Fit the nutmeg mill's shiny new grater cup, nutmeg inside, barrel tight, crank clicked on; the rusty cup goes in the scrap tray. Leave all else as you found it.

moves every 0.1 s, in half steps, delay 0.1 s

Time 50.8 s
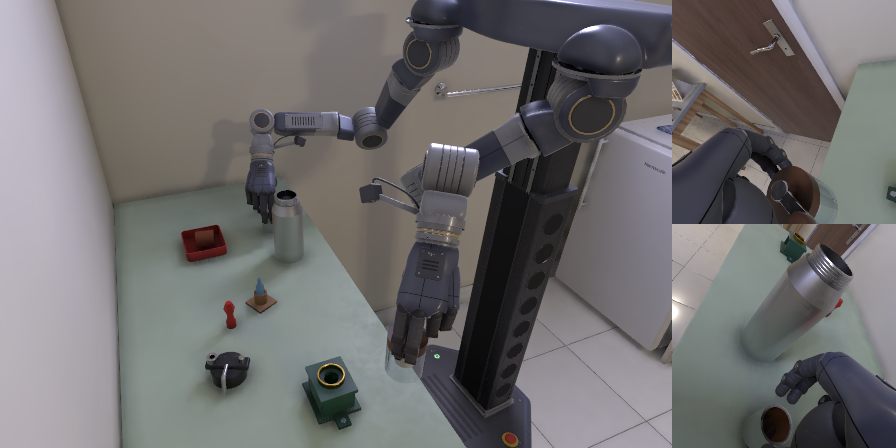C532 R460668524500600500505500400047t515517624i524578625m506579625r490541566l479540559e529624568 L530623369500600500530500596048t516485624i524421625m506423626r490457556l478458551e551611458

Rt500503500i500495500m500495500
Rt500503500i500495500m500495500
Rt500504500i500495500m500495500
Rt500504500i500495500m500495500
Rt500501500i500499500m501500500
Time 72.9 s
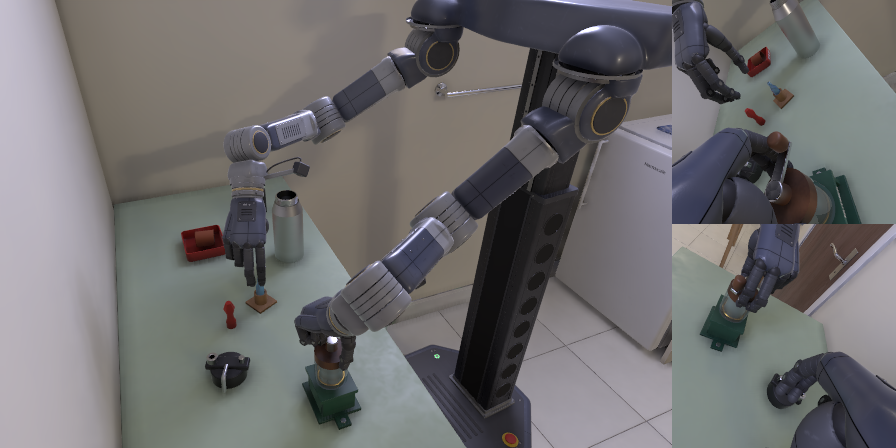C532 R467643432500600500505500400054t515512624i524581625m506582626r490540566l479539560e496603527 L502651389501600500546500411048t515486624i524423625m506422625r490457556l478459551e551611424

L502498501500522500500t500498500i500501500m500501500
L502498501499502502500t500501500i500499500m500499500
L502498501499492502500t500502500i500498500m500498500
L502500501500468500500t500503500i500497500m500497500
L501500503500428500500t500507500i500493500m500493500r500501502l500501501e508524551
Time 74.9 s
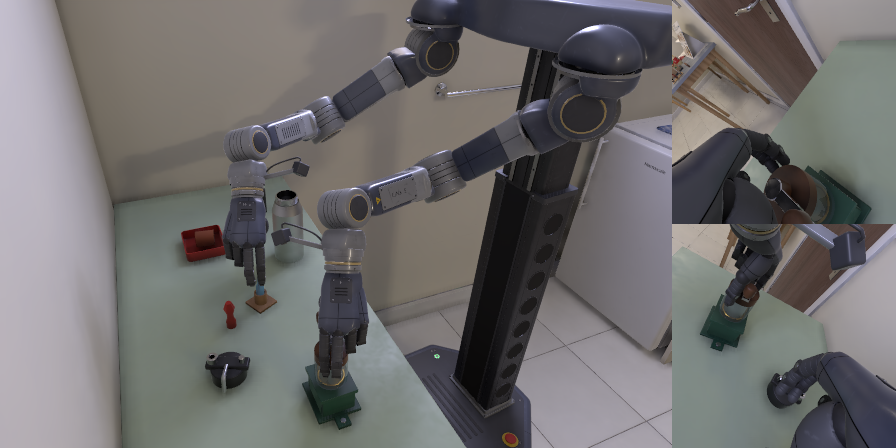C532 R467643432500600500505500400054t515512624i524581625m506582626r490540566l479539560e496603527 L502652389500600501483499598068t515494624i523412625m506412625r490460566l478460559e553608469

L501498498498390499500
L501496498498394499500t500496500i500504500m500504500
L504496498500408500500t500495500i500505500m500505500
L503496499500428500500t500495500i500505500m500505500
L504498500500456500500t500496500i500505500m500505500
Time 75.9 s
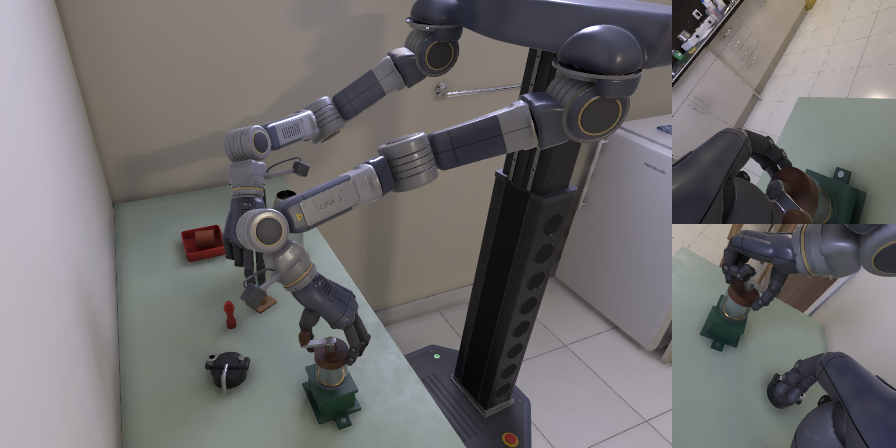C532 R467643432500600500505500400054t515512624i524581625m506582626r490540566l479539560e496603527 L502651388500600500404500529053t515488624i524420625m506421626r490460566l478460559e537592445

L502500501500504500500t502472494i499513498m500512496
L502500501500516500500t502472494i499514498m499514496r500500497l501500497e504502514
L503500502500534500500t502471493i499516497m499516496r500500497
L503500502499566502500r500500497l500500498
L503500502501594503500m500516496r500500497l500500498e545554589
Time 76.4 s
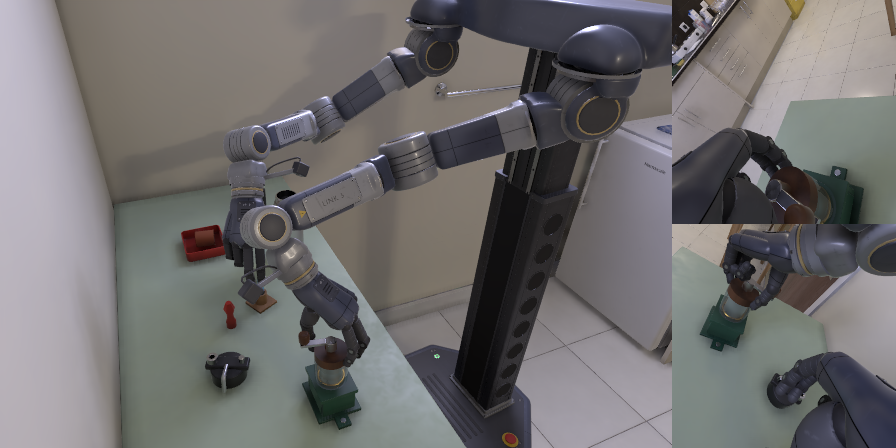C532 R467643432500600500505500400054t515512624i524581625m506582626r490540566l479539560e496603527 L502651389500600501409500542049t516485624i524421625m506421625r490460562l479460556e538593450

L503500502500606500500t501471493r500500497l500500498
L502502501500610500500
L501502503500610500500r500499498l500499498e564554553
L501502503502610501500
L501502503502606501500
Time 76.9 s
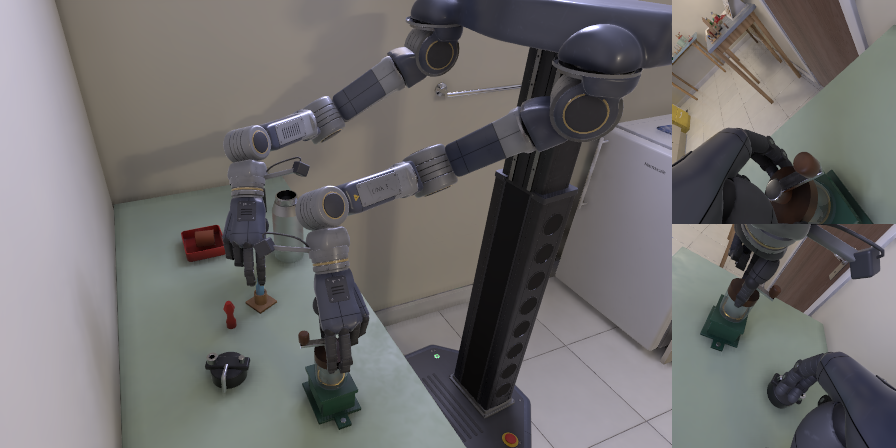C532 R467643432500600500505500400054t515512624i524581625m506582626r490540566l479539560e496603527 L502651389500600501483499599049t516485624i524421625m506422625r490460558l479460553e554609470

L501500503499602502500t500471493r499499499l500499499
L502500501501600503500
L502500501502598501500
L502500501500602500500t502471493r500499499l500500499
L502500504502606501500e487516427
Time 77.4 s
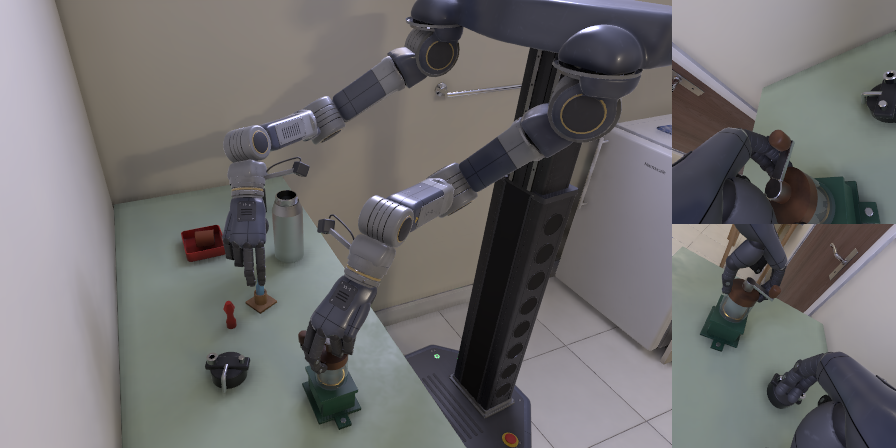C532 R467643432500600500505500400054t515512624i524581625m506582626r490540566l479539560e496603527 L502651388501600500578499563049t515485624i524422625m506422625r490458557l478458552e564621464

L502500504502610501500
L501500503502610501500e462488411
L501500503502610501500
L501500503502610501500e460468405
L501500503502610501500
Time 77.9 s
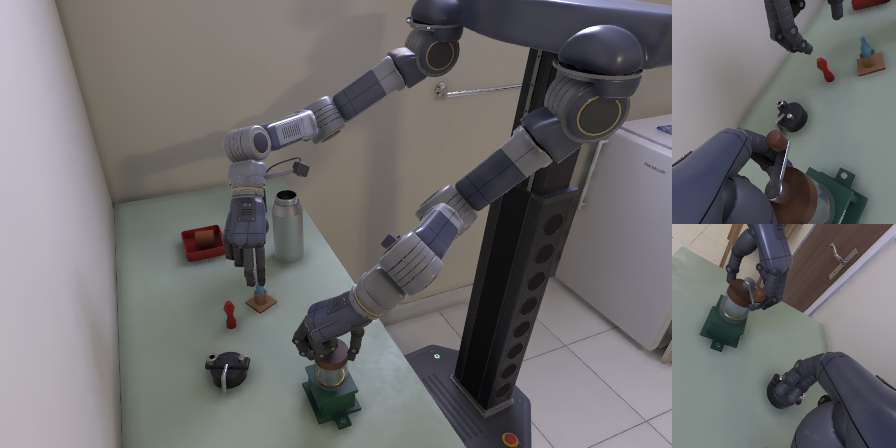C532 R467643432500600500505500400054t515512624i524581625m506582626r490540566l479539560e496603527 L502652388501600500594499465049t515486624i524422625m506422625r490458556l478459551e555618440

L501500503502608501500
L503500502500594500500
L503500502499574502500t502471494i498513498m500513497r500499500
L503498502502546501500t501486498i499506499m500507498
L503498502502518501500t500501500i501500500m500501500r500501500
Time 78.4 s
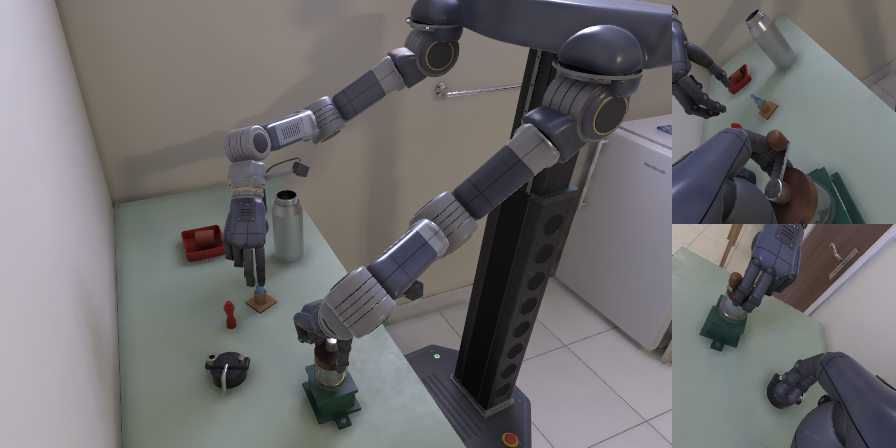C532 R467643432500600500505500400054t515512624i524581625m506582626r490540566l479539560e496603527 L502652388500600500535500406049t515486624i524422625m506422625r490457556l478459551e551610422

L501498503500498500500t500502500i500499500m500499500r500501500
L502498501500488500500t500502500i500498500m500497500
L502498501500462500500t500503500i500496500m500496500e500510528
L501500503498422499500t500507500i500491500m500491500r500501502l500501502
L502500504498398499500t500506500i500491500m500493500r500501504l500501503
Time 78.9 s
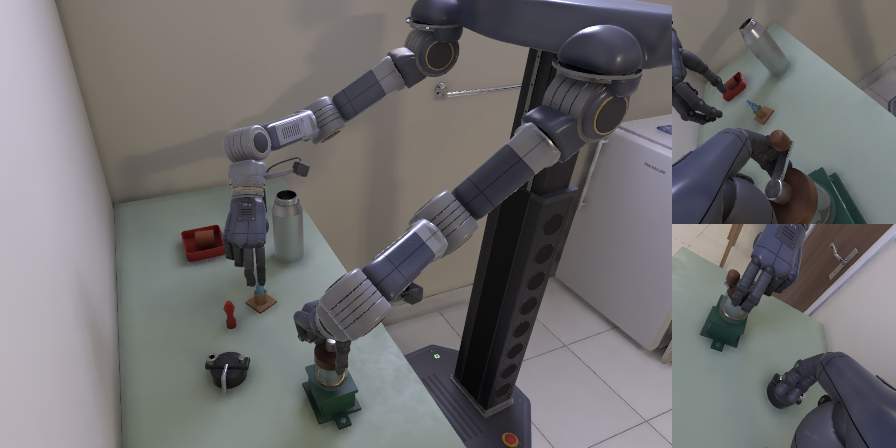C532 R467643432500600500505500400054t515512624i524581625m506582626r490540566l479539560e496603527 L502652388500600501551500414057t515490624i524418625m506418625r490458556l478459551e552613429

L503498502500392500500t500503500i500496500l501503504e523536588
L502498501500392500500r500501506l501501505
L502500501498392499500
L502500501498392499500r500500504l500499503e537520591
L502498501500390500500r500500502l500500502
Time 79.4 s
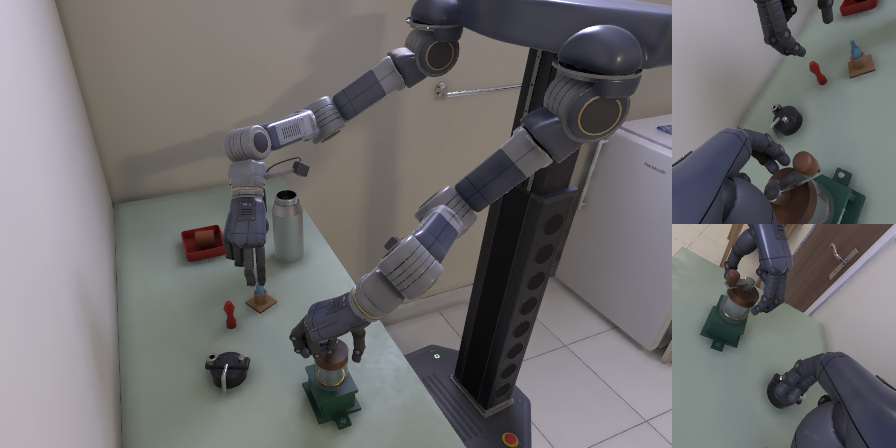C532 R467643432500600500505500400054t515512624i524581625m506582626r490540566l479539560e496603527 L502652389501600500600499500068t515495624i524412625m506412625r490460564l478461557e561622453

L502498501500392500500r500500502e523494580
L502498501498396499500
L501498503498398499500l501500501
L498500503498400499500
L498500503501400498500
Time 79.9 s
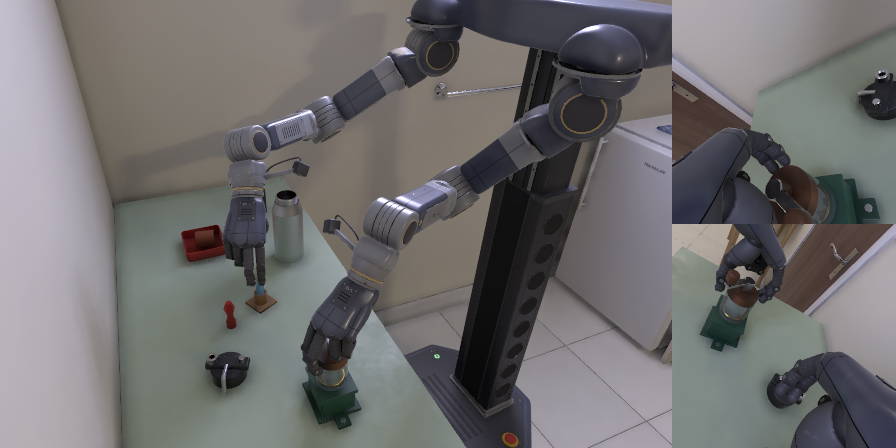C532 R467643432500600500505500400054t515512624i524581625m506582626r490540566l479539560e496603527 L503652389500600501554500584068t515495624i524412625m506412625r490460566l479461559e563617471

L499500502501400498500
L500498500499400497500
L500496500499396497500
L500496500499392497500
L501496498498392499500e426434424
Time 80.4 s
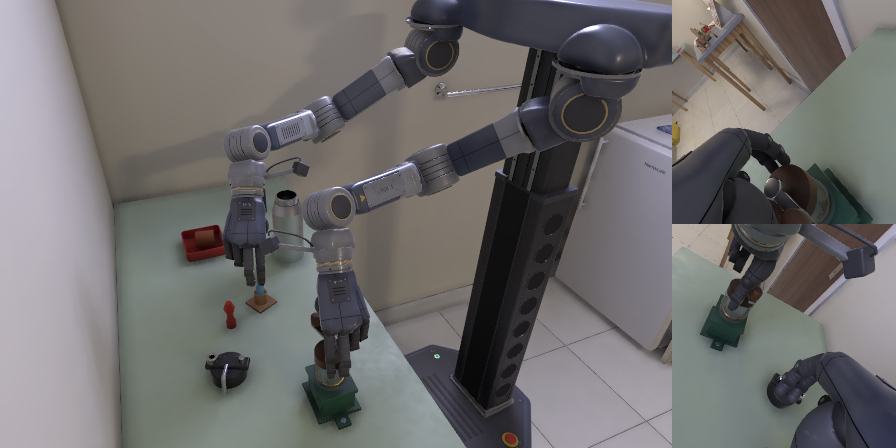C532 R467643432500600500505500400054t515512624i524581625m506582626r490540566l479539560e496603527 L502652389500600501471499596068t515495624i524412625m506412625r490460566l479461560e552607469

L501496498498394499500t500495500i500506500m500505500
L503496499500410500500
L504496498500430500500t500495500i500506500m500505500
L504498500500458500500t500495500i500505500m500505500
L504498500502482501500i500505500m500505500
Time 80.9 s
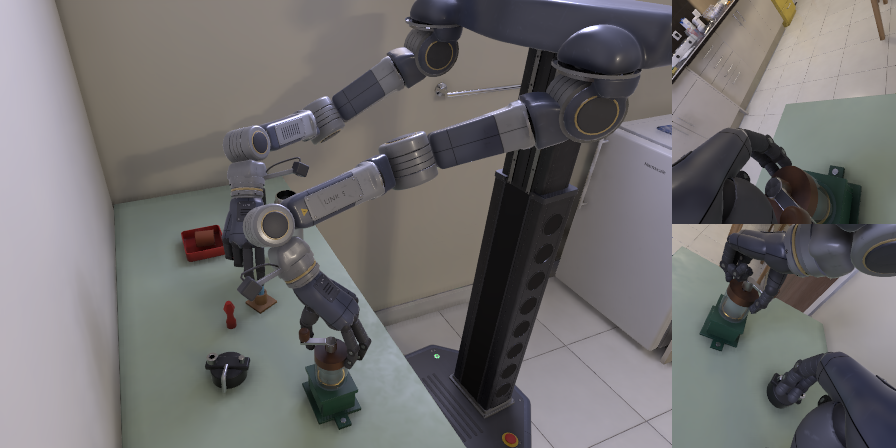C532 R467643432500600500505500400054t515512624i524581625m506582626r490540566l479539560e496603527 L502651388501600500406501534057t515490624i524419625m506417625r490460566l479461560e537592447

L503500502502494501500t500496500i500505500m500505500
Lt500501500i499499500m500505500
Lt501494500i499503500m500503500
Lt501482498i499509499m500507498r500500497l500500498
L502500501500504500500t502472495i499514498m500512497
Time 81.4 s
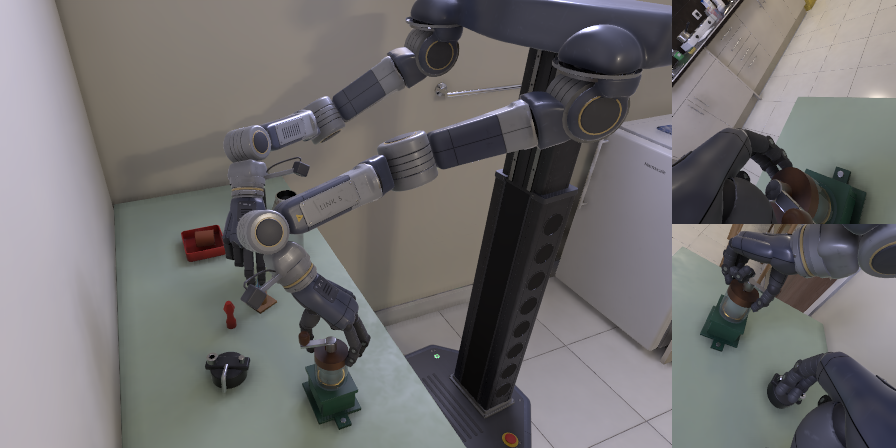C532 R467643432500600500505500400054t515512624i524581625m506582626r490540566l479539560e496603527 L502652388501600500404500529051t515488624i524421625m506421626r490460566l479461560e537591445

L502500501500518500500t502471494i498515498m500513496r500500497l501500497
L502500501499536502500t502470493i498517497m500515496r500500497
L503500502501566503500r500500497l501500498e524534570
L502500501502592501500r500500497l500500498
L502502501500602500500r500500497l500500498e554554582
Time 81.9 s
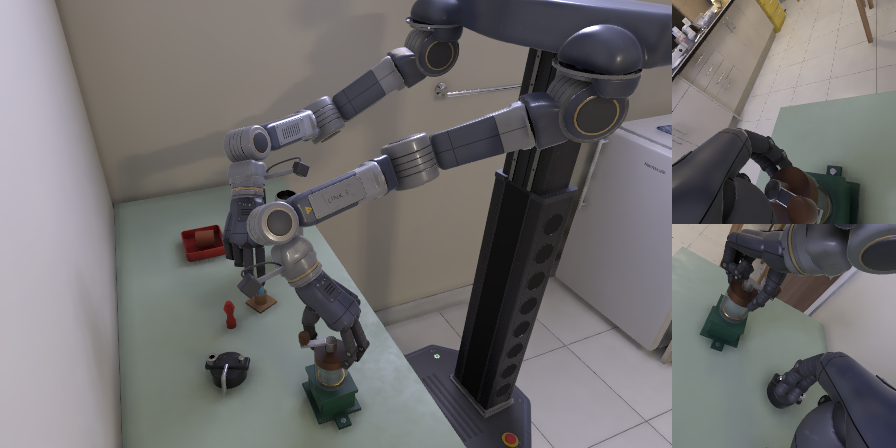C532 R467643432500600500505500400054t515512624i524581625m506582626r490540566l479539560e496603527 L502652389500600501422499563049t515485624i524421625m506422625r490460561l479461556e543599460

L502502501499604502500
L502502501499604502500r500499497l500499498
L501502503500602500500e556542539
L501502503500598500500
L501502503502596501500t502472494r499499499l500499499
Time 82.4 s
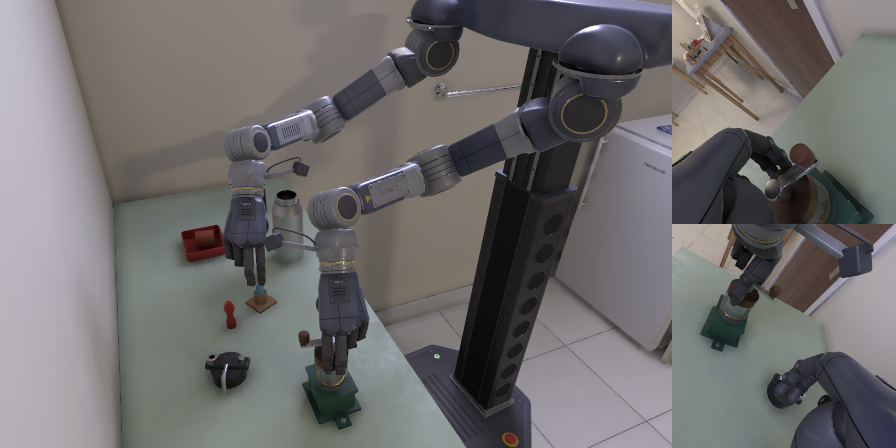C532 R467643432500600500505500400054t515512624i524581625m506582626r490540566l479539560e496603527 L502652389501600500508500600049t515485624i524421625m506422625r491459557l479460553e558612473

L501500503502594501500
L501502503502594501500
L501502503502598501500r500499499l500499499
L501500503502602501500
L501502503502602501500e482512424
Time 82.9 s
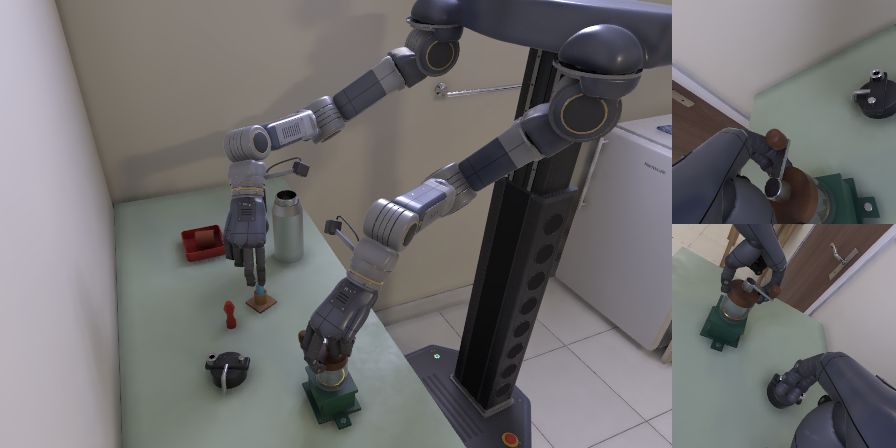C532 R467643432500600500505500400054t515512624i524581625m506582626r490540566l479539560e496603527 L502652388501600500584499555049t514485624i524422625m506422625r490458556l478458551e563621462

L502502504502602501500
L502500504502592501500
L502500504502576501500e471484435
L502500504500560500500
L502500504500546500500
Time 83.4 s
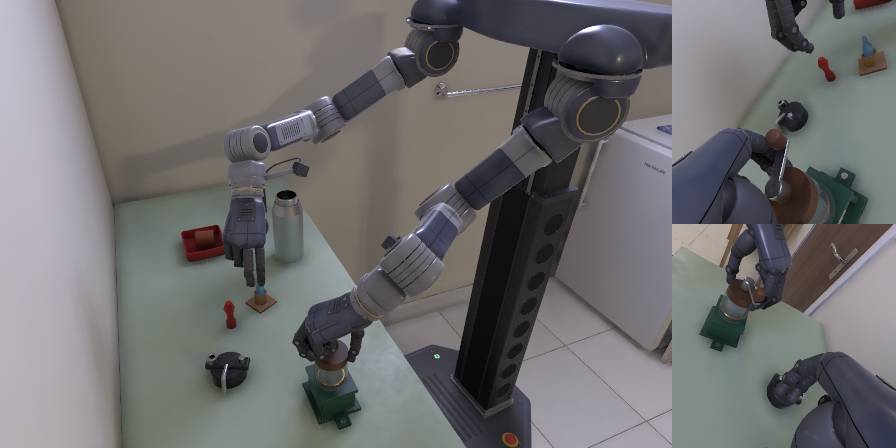C532 R467643432500600500505500400054t515512624i524581625m506582626r490540566l479539560e496603527 L502652388500600500597500475049t514486624i524422625m506422625r490458556l478458551e556619444

L502500504500538500500
L502500504500536500500
L502500504500536500500
L504500505501536498500
L504500505501538498500t499470493r500499500
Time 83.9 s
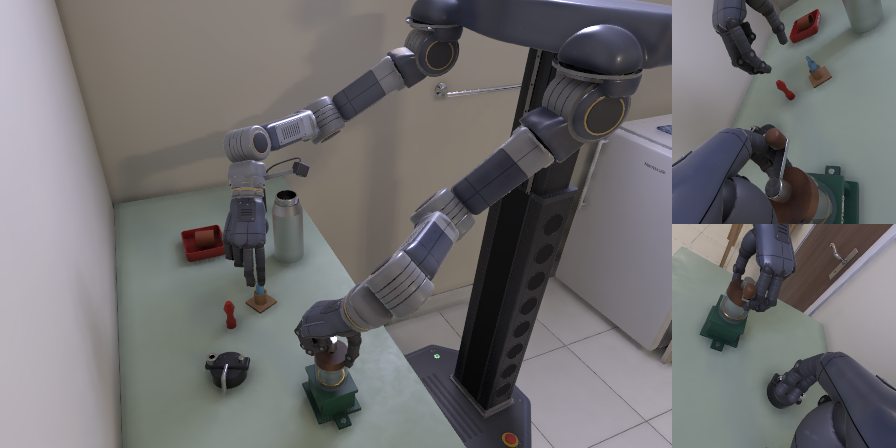C532 R467643432500600500505500400054t515512624i524581625m506582626r490540566l479539560e496603527 L502652388500600500582500442049t517486625i523422625m505423625r490458556l478458551e554616435

L504500505500538500500
L504500505500538500500e487482471
L506500506501538498500t495470493i500517497
L506500506501532498500
L508500507501524498500t488471493m502511497
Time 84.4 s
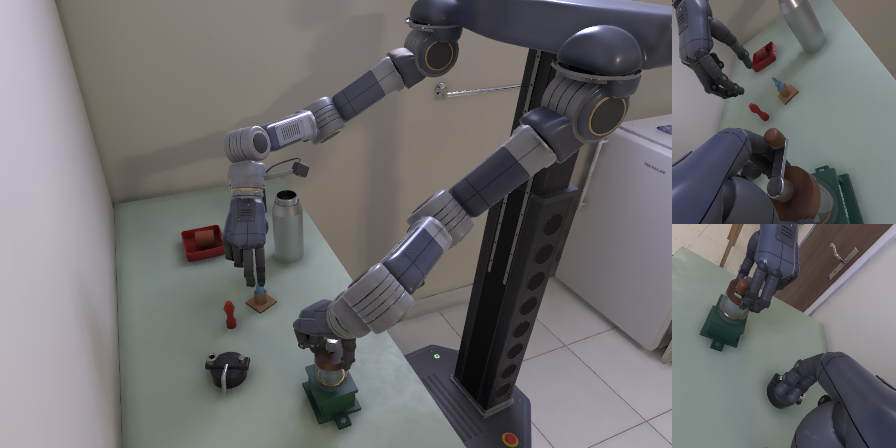C532 R467643432500600500505500400054t515512624i524581625m506582626r490540566l479539560e496603527 L501652388500600500559500419047t524485624i522421625m504425625r490457556l478458551e551613428

L505496503500494500500t484470492m502510497
Lt482471492
hold
L502498504500506500500t483471492i501518497
hold
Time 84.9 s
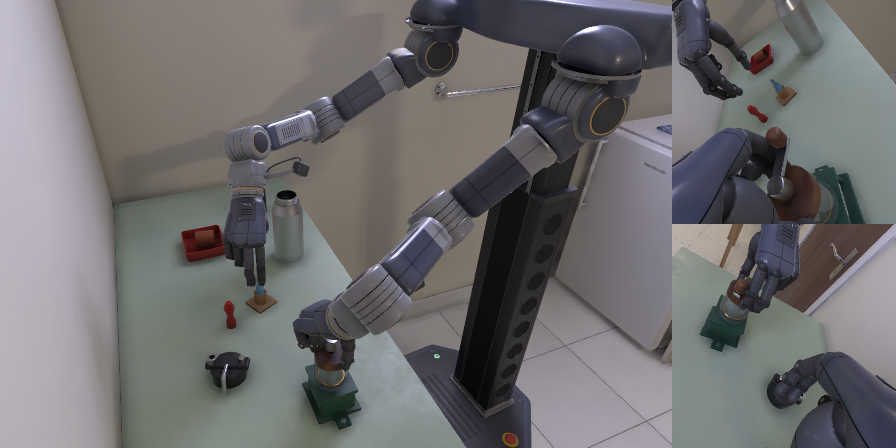C532 R467643432500600500505500400054t515512624i524581625m506582626r490540566l479539560e496603527 L502652388499600500561501421047t522485624i522421625m504425625r490457556l478458551e551613429

L502498501500500500500
hold
hold
hold
L502498504t492478495i500513498m502509497
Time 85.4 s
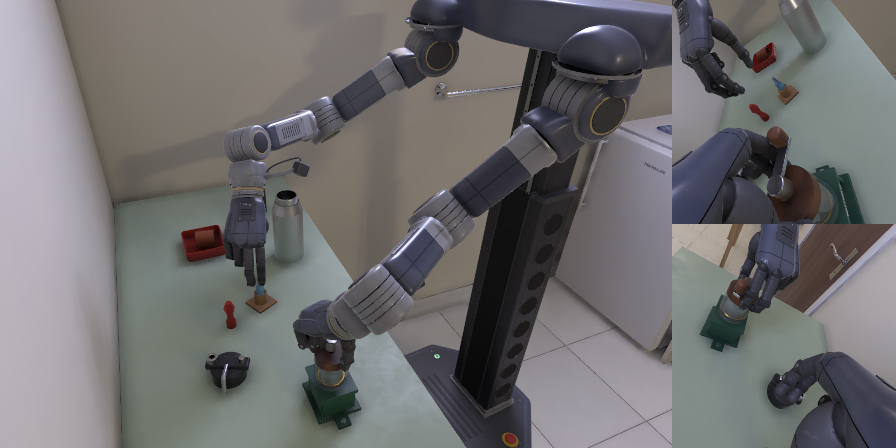C532 R467643432500600500505500400054t515512624i524581625m506582626r490540566l479539560e496603527 L501652388499600500563501422047t521485624i523421625m505424625r490457556l478458551e552613429

L502496504500508500500t495493499i500504499m501503499
L504496505500510500500t500501500i500499500m500499500
Lt499502500i500498500m500498500
L505496503500496500500t499503500i500497500m500497500
L503496502500482500500t499503500i500496500m500496500
L502498501500470500500t497508500i500491500m501489500r500500503l501502502
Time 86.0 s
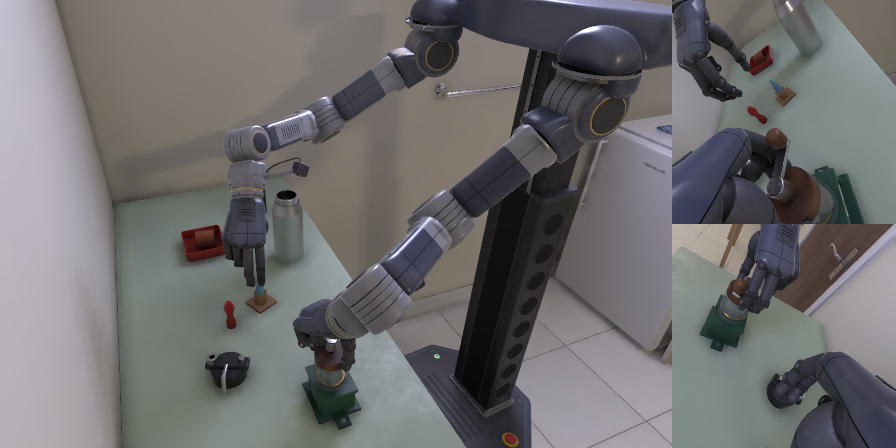C532 R467643432500600500505500400054t515512624i524581625m506582626r490540566l479539560e496603527 L502652388499600500564501423054t521489624i523418625m504421625r490457556l478458551e552614431

L502500501498460499500t496506500i501495500r500501504l500501503
L502500501500456500500t496504500m501494500r500502507l500502505
L502496501500458500500t497501500m501499500
L502476501500474500500t498500500r500500503
L502452501r500500502l500500502e484484504
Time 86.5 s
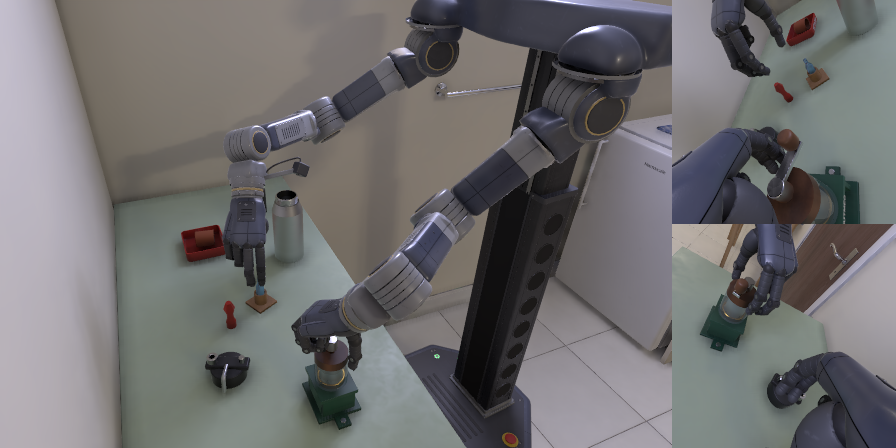C532 R467643432500600500505500400054t515512624i524581625m506582626r490540566l479539560e496603527 L502651388500600500587500450069t516495625i524412625m506411625r490459563l478460556e554617438

L502426501r500500502e473472496
L502410504500498500500l501500502e471468495
L512412512500486500500r500501501e479476508
L522426522500476500500e489486523
L530442532500470500500l500500501
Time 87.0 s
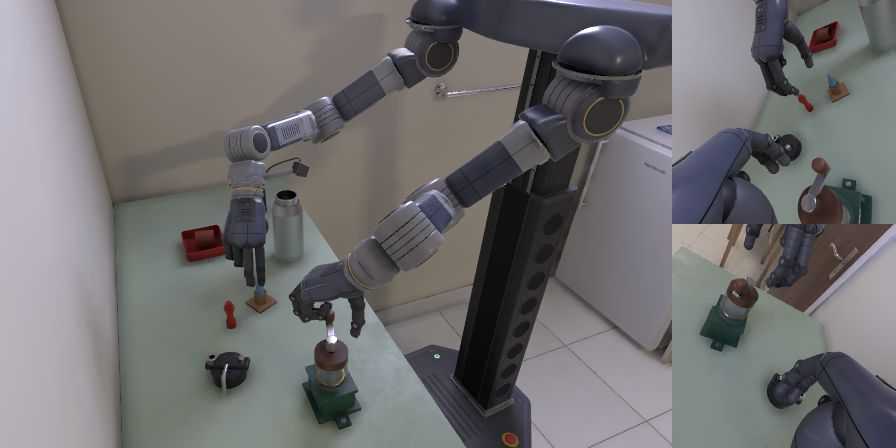C532 R467643432500600500505500400054t515512624i524581625m506582626r490540566l479539560e496603527 L502632389499600500590501456068t515495624i524412625m506412625r490459565l479461559e549612439

L531454534500466500500
L529464531501468498500
L523472525501474498500
L514484513500486500500
hold
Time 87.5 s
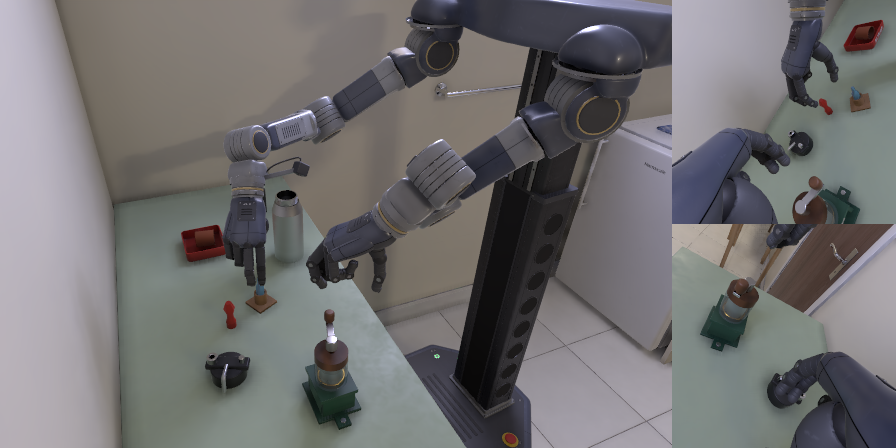C532 R467643432500600500505500400054t515512624i524581625m506582626r490540566l479539560e496603527 L510620397499600500599500483068t515495624i524412625m506412625r490460566l479461559e550612449

hold
hold
L502498501
hold
hold
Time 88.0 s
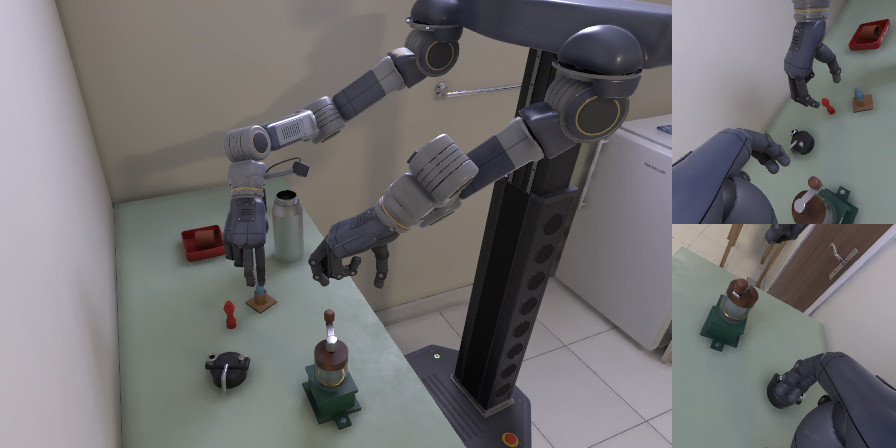C532 R467643432500600500505500400054t515512624i524581625m506582626r490540566l479539560e496603527 L510619397499600500599501485068t515495624i524412625m506412625r490460566l479461559e550612449

hold
hold
hold
hold
hold
